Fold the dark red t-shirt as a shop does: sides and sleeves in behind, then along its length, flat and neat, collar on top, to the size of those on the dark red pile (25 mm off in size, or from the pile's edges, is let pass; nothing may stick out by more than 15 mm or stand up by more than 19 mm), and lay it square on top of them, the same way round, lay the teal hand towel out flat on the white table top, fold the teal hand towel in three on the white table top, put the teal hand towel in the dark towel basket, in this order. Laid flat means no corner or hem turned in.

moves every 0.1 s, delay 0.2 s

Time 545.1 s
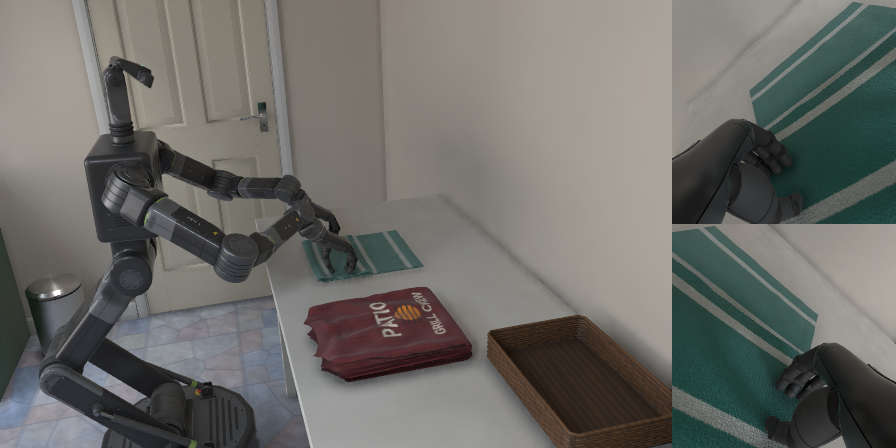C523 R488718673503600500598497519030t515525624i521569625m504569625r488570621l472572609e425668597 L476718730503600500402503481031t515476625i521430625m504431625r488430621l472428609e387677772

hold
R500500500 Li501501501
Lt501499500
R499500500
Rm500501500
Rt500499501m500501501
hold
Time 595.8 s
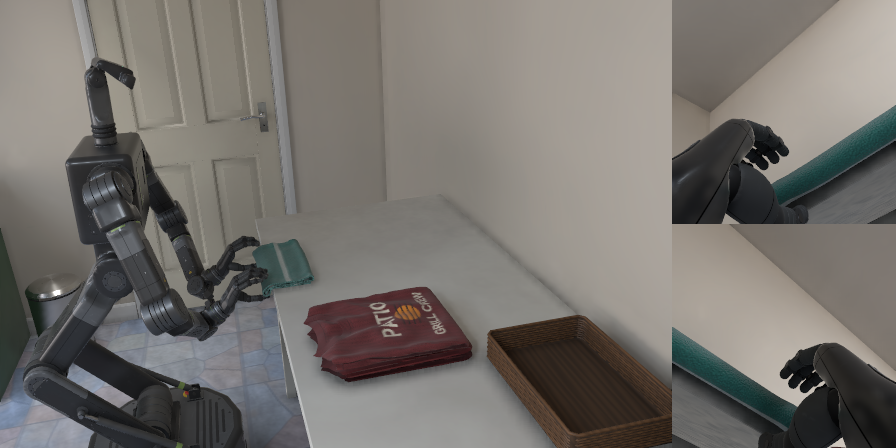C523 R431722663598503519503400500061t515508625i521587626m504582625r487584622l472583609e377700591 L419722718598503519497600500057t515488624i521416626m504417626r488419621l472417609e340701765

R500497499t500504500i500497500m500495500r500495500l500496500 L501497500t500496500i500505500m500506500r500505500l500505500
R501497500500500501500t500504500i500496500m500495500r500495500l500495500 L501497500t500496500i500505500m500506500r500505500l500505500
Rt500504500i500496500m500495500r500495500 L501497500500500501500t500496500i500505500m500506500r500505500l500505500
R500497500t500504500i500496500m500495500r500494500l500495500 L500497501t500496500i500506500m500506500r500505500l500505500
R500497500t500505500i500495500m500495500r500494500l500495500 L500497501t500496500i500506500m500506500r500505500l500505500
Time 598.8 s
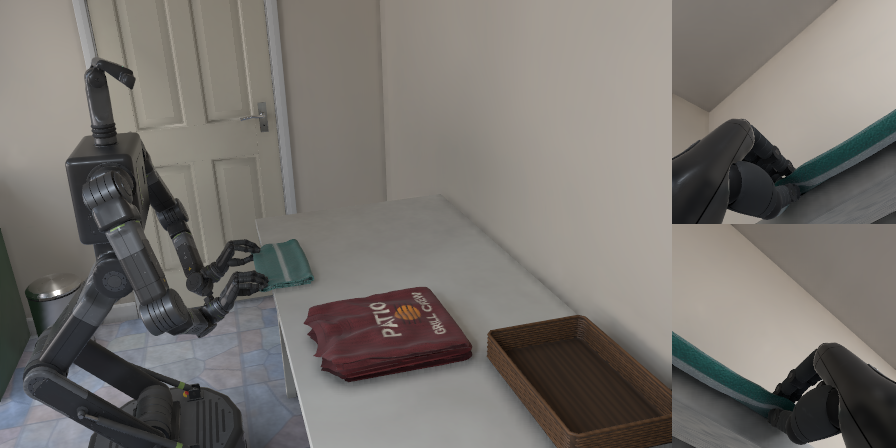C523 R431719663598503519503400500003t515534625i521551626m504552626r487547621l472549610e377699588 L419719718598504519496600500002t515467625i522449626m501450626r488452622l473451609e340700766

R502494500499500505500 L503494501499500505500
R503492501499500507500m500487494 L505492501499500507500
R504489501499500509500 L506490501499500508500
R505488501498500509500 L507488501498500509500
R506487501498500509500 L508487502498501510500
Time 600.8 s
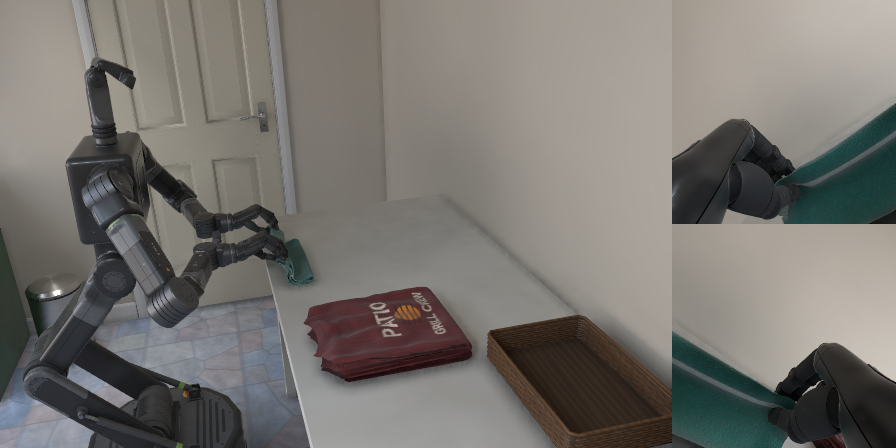C523 R448698666576563515562422512002t515534625i521551626m504552627r487547621l472549610e391684577 L437699721576563515438578488002t515467625i521449626m502451626r488453622l473451609e348687782

R517481503499500509500 L517481503499500508500
R517481503499500508500 L517480503499500509500e522487501
R518480503498500508500 L518480503499500509500e523485501
R518479503498500508500 L519479503498500508500e523485499
R518478503499500508500 L518479503498500508500
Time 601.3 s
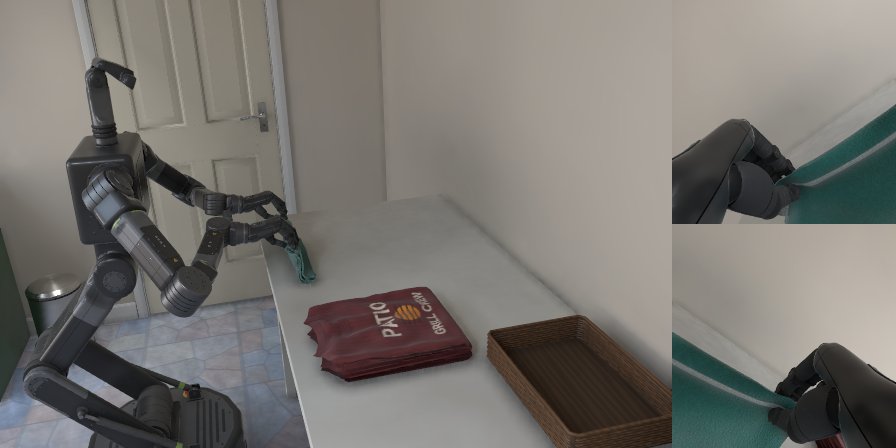C523 R455691668566574513572432514002t515534625i521551626m504552627r487547621l472549610e397680579 L444691723567574513428568486002t515467625i521449626m502451626r488453622l473451609e356683782

R517478503499500508500 L516478503499500508500
R516477503499500508500t504535484 L515477503499500508500
R514478503499500508500e518482509 L514478503499500508500
R513478502499500506500 L513478502499500505500
R512477502499500503500 L512477502499500503500
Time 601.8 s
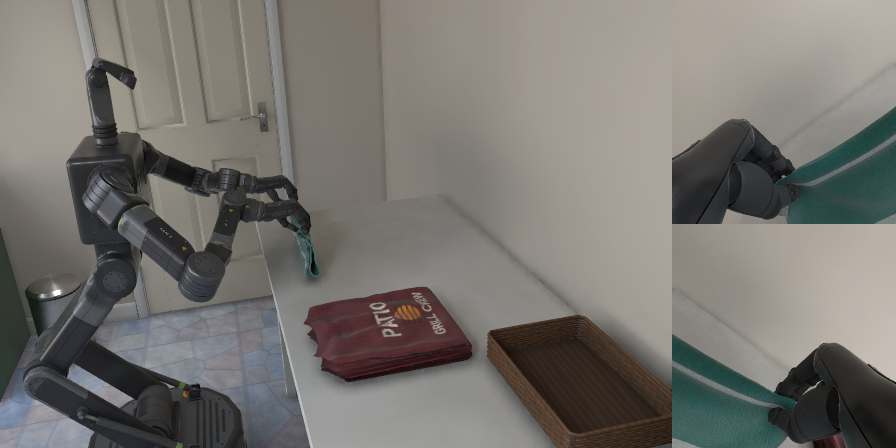C523 R464680670555583511581444516002t515534625i521551626m504551626r487547621l472549610e407672584 L454680725555583511419556484002t515467625i521449626m502451626r488453622l473451609e367675781

R511477502500500502500 L511476502499500502500
R510477502500500502500 L511476502500500502500
R510476501500500502500 L511477502500500502500e514484497
R510476502499500502500 L510477502500500502500e513483498
R509478502 L508478502499500502500
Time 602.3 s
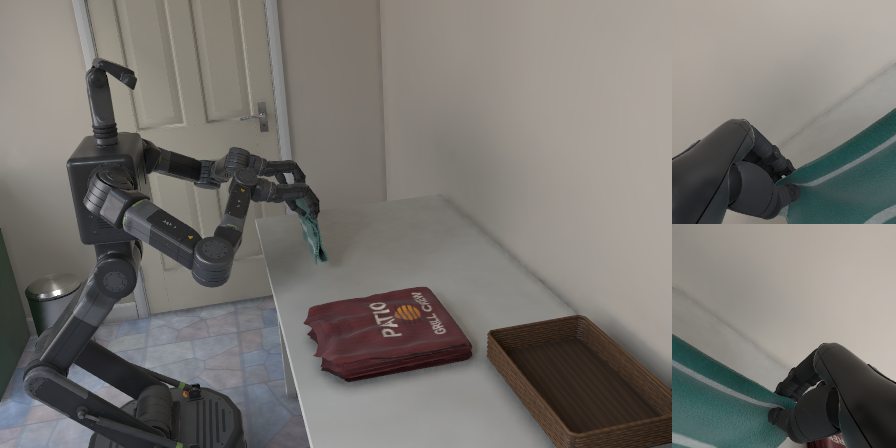C523 R471669671549587510585451517002t515534625i521551626m504551626r487547621l472549610e413665588 L460669726549587509415550484002t515467625i521450626m502451626r488453622l473451609e375669780

R507481501500500501500 L506481501
R504485500500500501500 L504485501500500501500
R502488500500500501500 L503489501
R501494500 L501493500
R500497500
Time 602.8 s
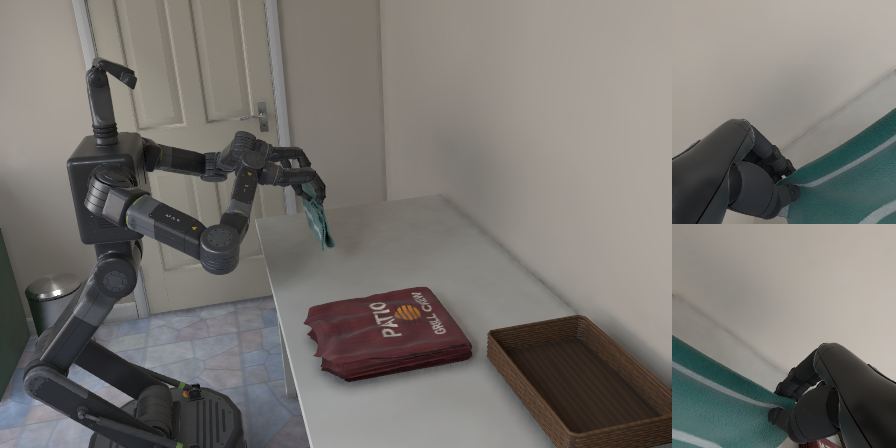C523 R476659672546588509587453517002t515534625i521551626m504551626r487547621l472549610e417659591 L465660727546588508413547483002t515467625i521450626m502451626r488453622l473451609e381662778

hold
hold
hold
hold
R498498500 L498498500
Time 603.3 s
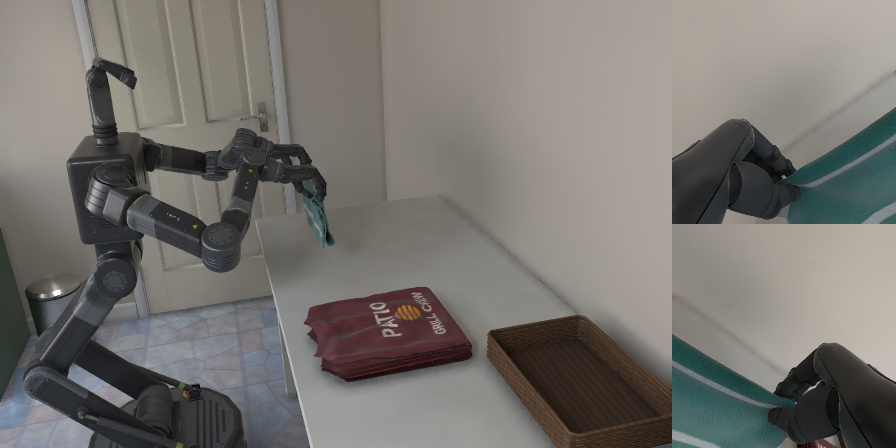C523 R476658672546589509587453517002t515534625i521551626m504551626r487547621l472549610e418658592 L465658727546588509413547483002t515467625i521450626m502451626r488453622l473451609e381661778

hold
R498498500
hold
hold
hold
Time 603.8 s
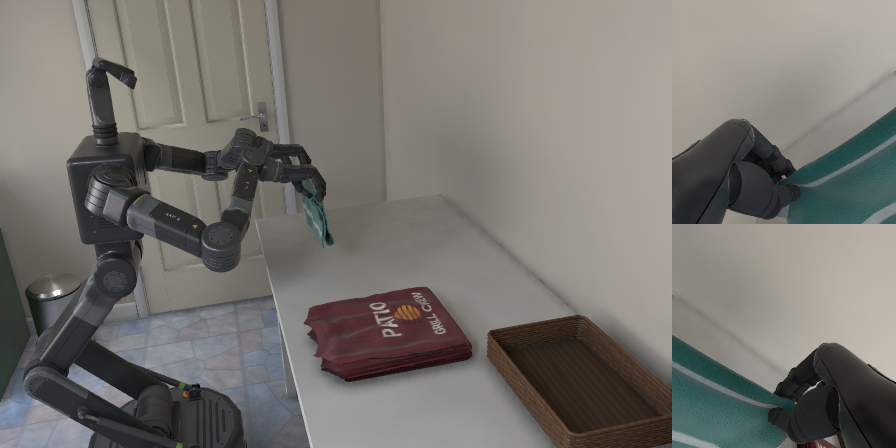C523 R476658672546588509587453517002t515534625i521551626m504551626r487547621l472549610e418658592 L465658727546588509413547483002t515467625i521450626m502451626r488453622l473451609e381661778

hold
hold
hold
hold
B501498500
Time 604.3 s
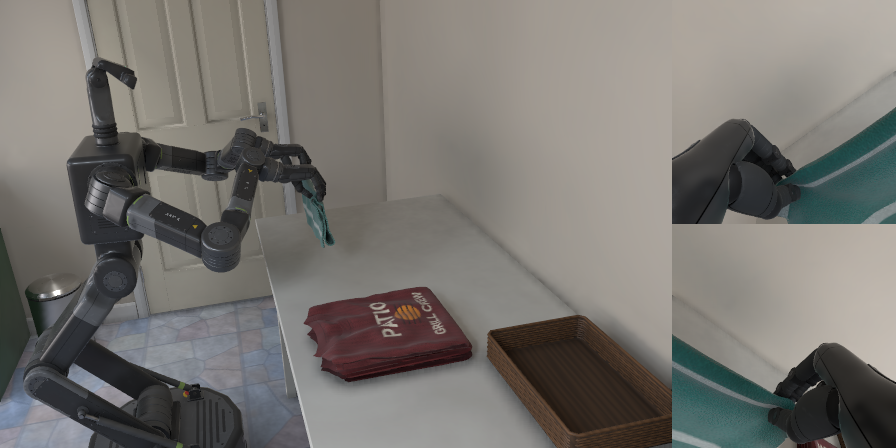C523 R476658672546588509587453517002t515534625i521551626m504551626r487547621l472549610e418658592 L465658727546588509413547483002t515467625i521450626m502451626r488453622l473451609e381661778

B503494499
B506489498
B509483497
B512477497
B514472496
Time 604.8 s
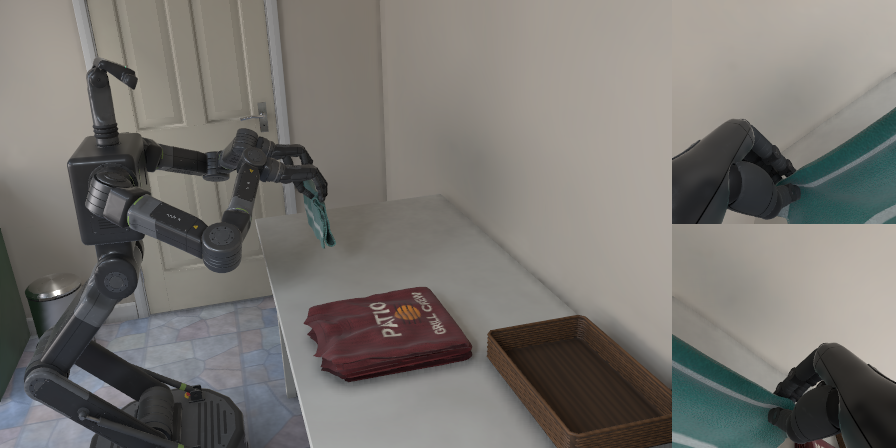C523 R478657668546588508587453517002t515534625i521551626m504551626r487547621l472549610e421658588 L468658723546588508413547484002t515467625i521450626m502451626r488453622l473451609e385661774

B516467495
B519463494
B522458494
B524454493
B525450492
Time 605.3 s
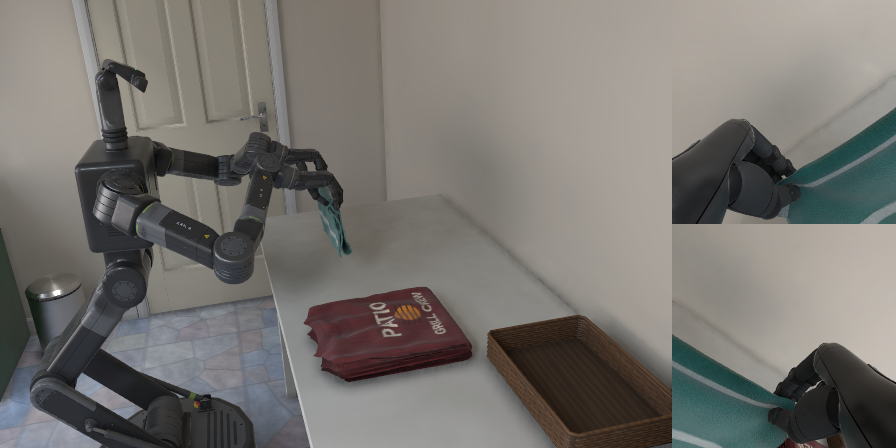C523 R489657651546588508587453516002t515534625i521551626m504551626r487547621l472549610e429658574 L480658706546588507413547485002t515467625i521450626m502451626r488453622l473451609e396661761

B527446492
B528443492
B530440491
B531438490
B532437490
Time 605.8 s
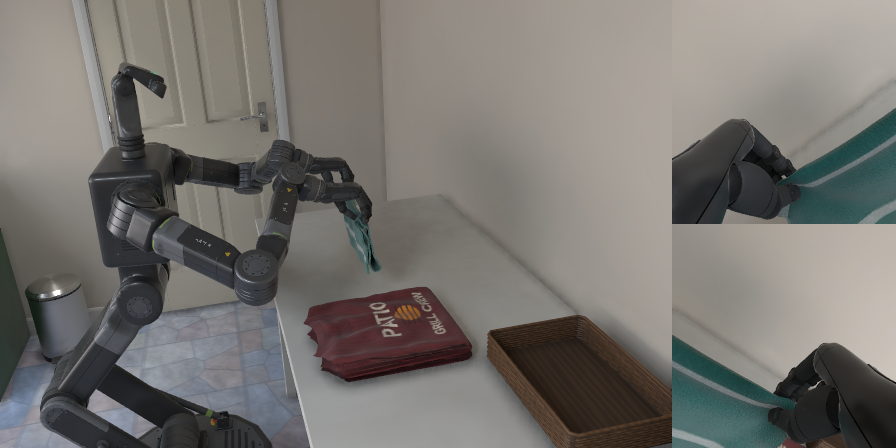C523 R508658621546588506588453513002t515534625i521551626m504551626r487547621l472549610e445658547 L500658677546588506412547488002t516467625i521450626m502451626r488453622l473451609e417661735

B533435490
B533434490
B534433490
B534433490
B534433490
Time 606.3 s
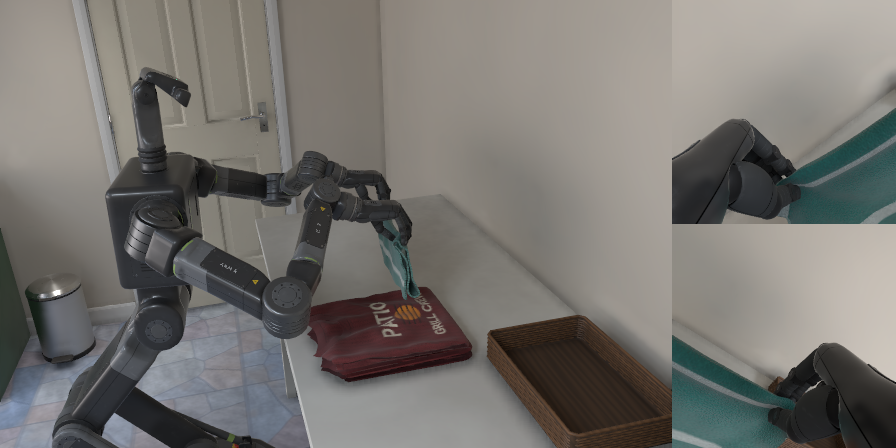C523 R530658584546589505588453510002t515534625i521551626m504551626r487547621l472549610e463658513 L524658640547588504412547491002t516467625i521449626m502451626r488453622l473451609e442661701

B533433490
B532435490
B531438490
B530441491
B529442491
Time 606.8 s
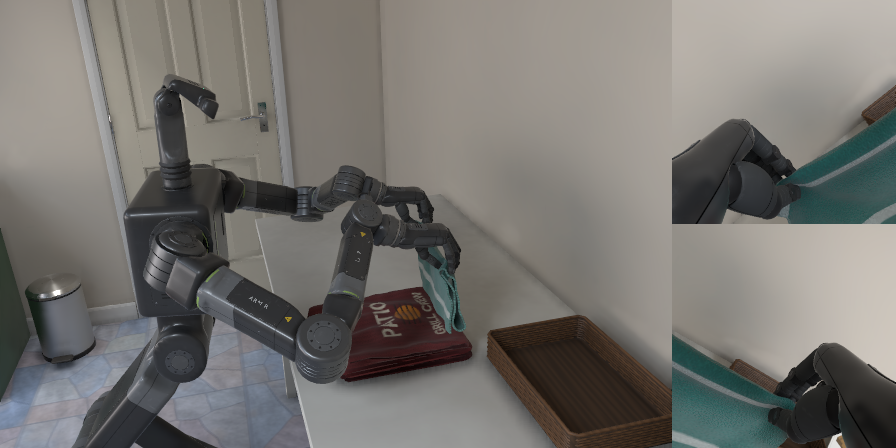C523 R550658544546589503588454506002t515534625i521551626m504551626r487547621l472549610e481658476 L546658600547588503412547494002t516467625i521449626m502451626r488453622l473451609e467661665

B528445492
B526449492
B524453493
B522457494
B520461494
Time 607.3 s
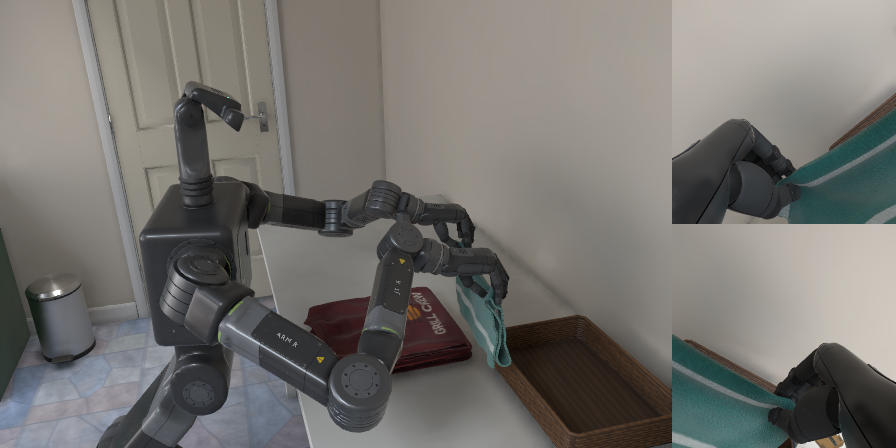C523 R568658508546589502589454503002t515534625i521551626m504551626r487547621l472549610e497658439 L566658564547588501412547497002t516467625i521449626m502451626r488453622l473451609e491661629

B517466495
B515470495
B512476496
B510481497
B507487498
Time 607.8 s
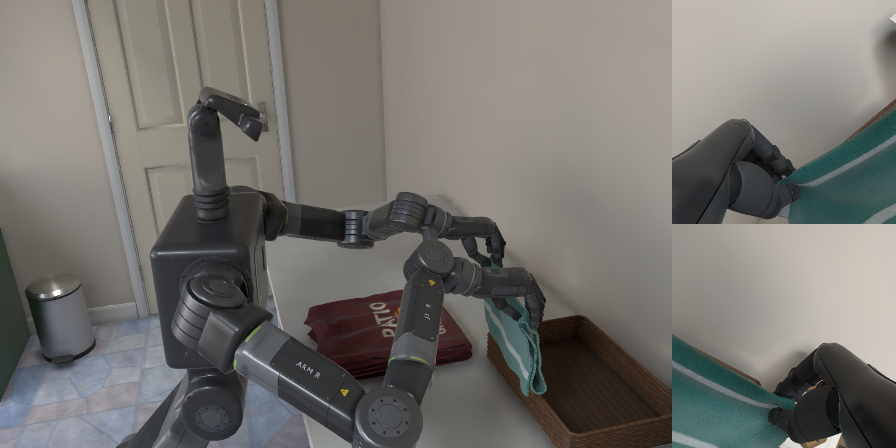C523 R576658488546589501589454502002t515534625i521551626m504551626r487547621l472549610e505658420 L575658544547588501412547499002t516467625i521449626m502451626r488453622l473451609e502661610

B504493499
hold
hold
hold
hold
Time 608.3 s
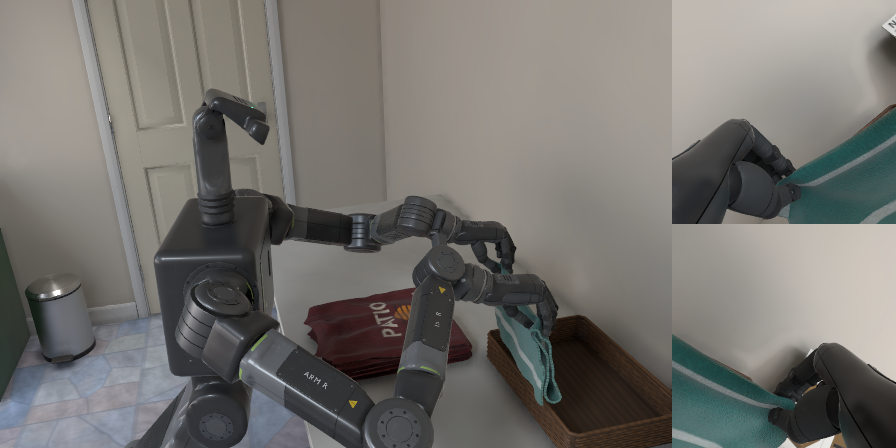C523 R578658485547589500589453501002t515534625i521551626m504551626r487547621l472549610e507658416 L578658541547588500412547499002t516467625i521449626m502451626r488453622l473451609e504661606

hold
hold
hold
hold
hold
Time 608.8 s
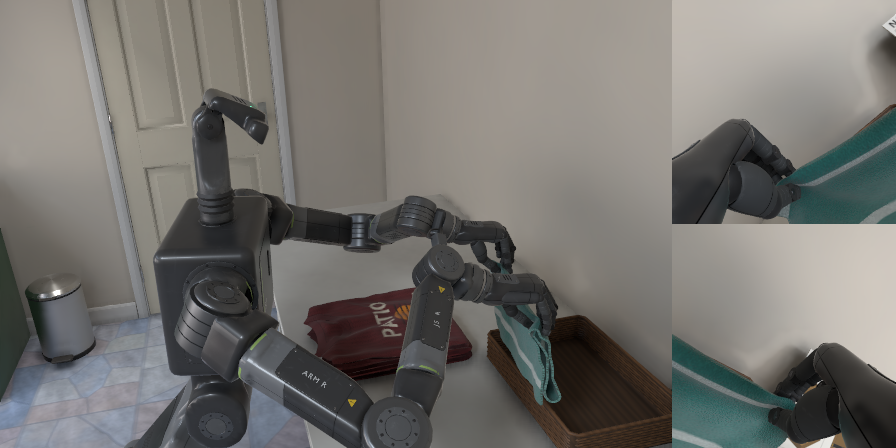C523 R578658485546589500589454501002t515534625i521551626m504551626r487547621l472549610e507658416 L578658541547588500412547499002t516467625i521449626m502451626r488453622l473451609e504661606

hold
hold
hold
hold
hold
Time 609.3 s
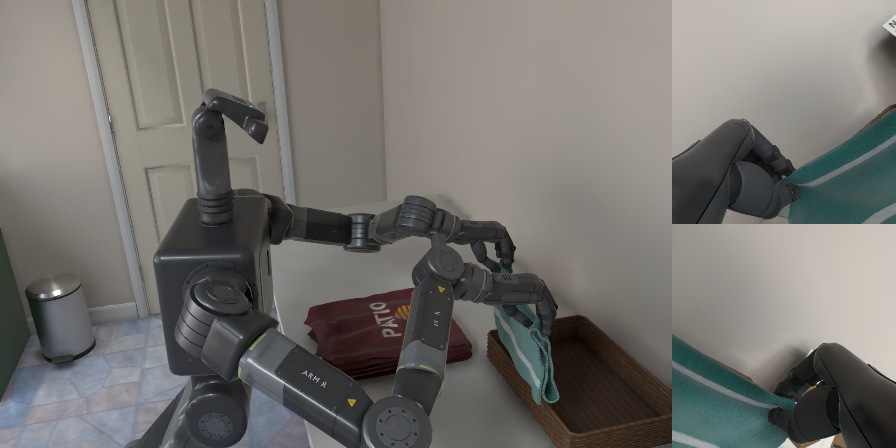C523 R578658485547589500589453502002t515534625i521551626m504551626r487547621l472549610e507658416 L578658541547588500412547499002t516467625i521449626m502451626r488453622l473451609e505661606

R502498501 L501499501
R506499501500499499500 L504499501500499499500
R511499501500498499500 L507499501500498499500
R514500501500498499500 L509499501500497499500
R518499502500497498500 L512499502500497499500
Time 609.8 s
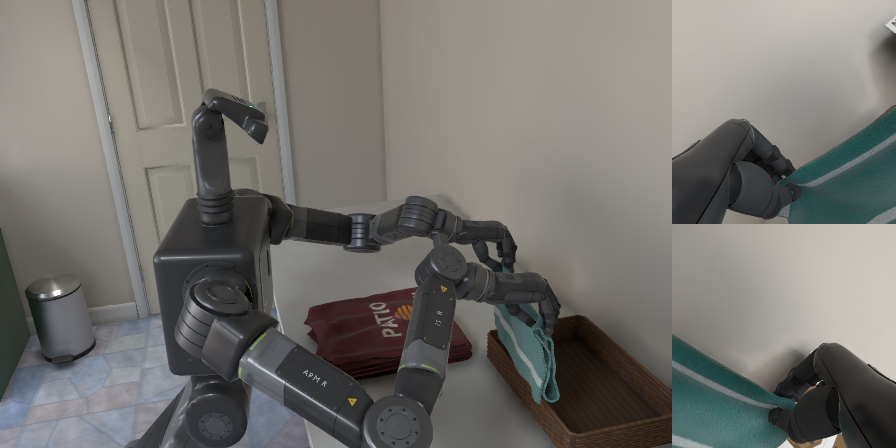C523 R580658485547588501588453502002t515534625i521551626m504551626r487547621l472549610e507658417 L579658541547588501412547499002t516467625i521449626m502451626r488453622l473451609e505661606

R520499502500497498500 L514499502500497498500
R521499502501497498500 L515499502500497498500
R521500503501497498500 L515499502501497498500
R521500503500497498500 L514500503501497498500
R521500502500497498500 L514500503500496498500
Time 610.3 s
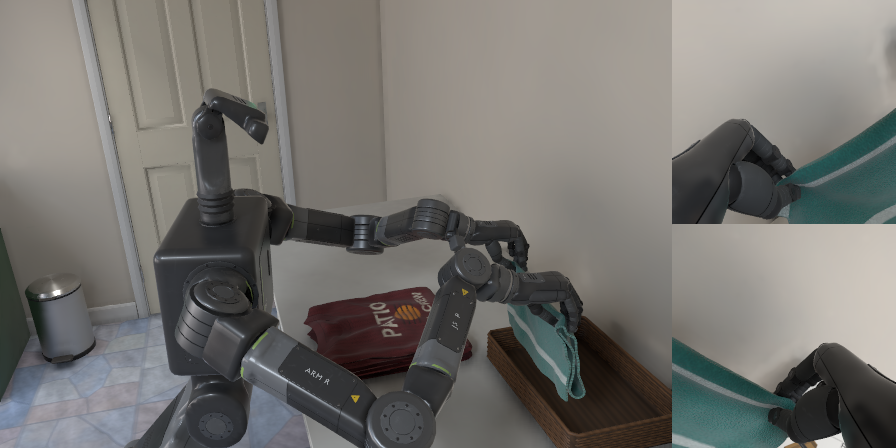C523 R592658487549587504587450507002t515534625i521551626m504551626r487547621l472549610e509658420 L587658542550587504413550494002t516467625i521449626m502451626r488453622l473451609e507661603

R520500503500497498500 L515500503500496498500
R520500503501497498500e505496506 L515500502500497498500
R520500503501497498500e505495506 L515501503500497498500
R520501503500497497500 L515501503500497498500
R521502504500498497500 L516501503500498497500
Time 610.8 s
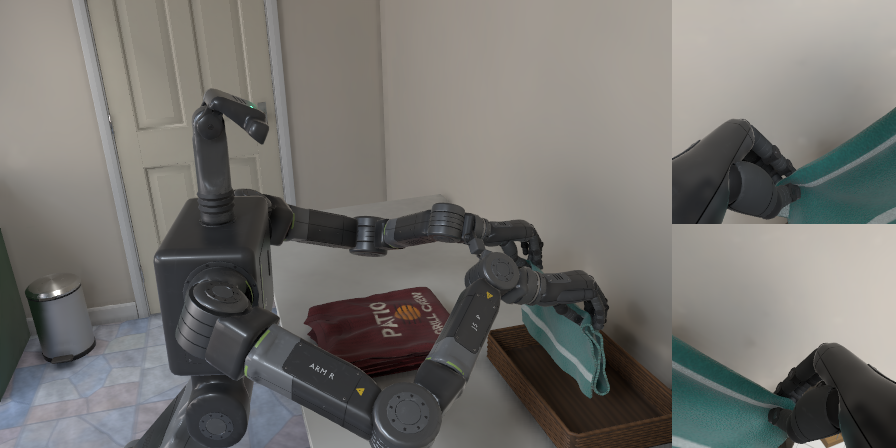C523 R604659489552585507585448511002t515534625i521551626m504551626r487547621l472549610e511656423 L596659544552585507416552488002t516467625i521449626m502451626r488453622l473451609e509661599

R521503503500498498500 L516503503500498497500
R521504504501498498500 L516505503501498498500e503497495
R521505504501498498500 L516506503501498498500
R520506503500498497500 L517505503500498498500
R519507503500498497500 L516507503500498498500
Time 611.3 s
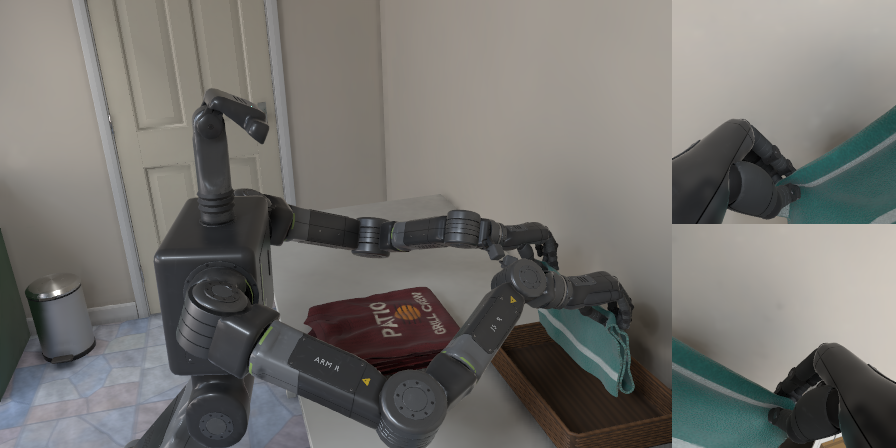C523 R614661491554584510582445514002t515534625i521551626m504551627r487547621l472549610e513656428 L604661546554583510418555486002t516467625i521449626m502451626r488453622l473451609e510660597

R518509503 L516508503500498498500
R517509503501499498500 L514509502500498497500
R516510503501498498500 L514511502
R514512502500499498500 L513512503500499498500
R513514502500500497500 L513514503501500498500
